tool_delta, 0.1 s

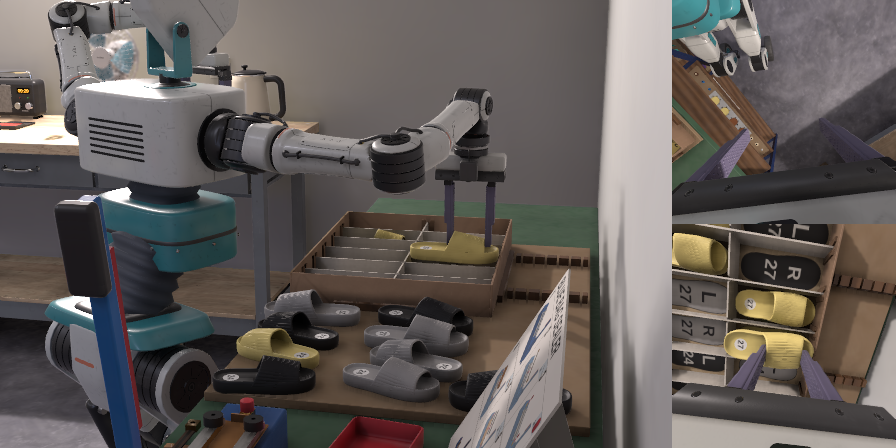R 250 524 1863, 0 100 0, 97 0 -24, 61. L -314 376 2386, 0 100 0, -75 0 66, 128. Base. Camera 626, 0 26 97, 100 1 0

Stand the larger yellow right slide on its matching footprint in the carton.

R500500528500500500494 L500500500 B500500500
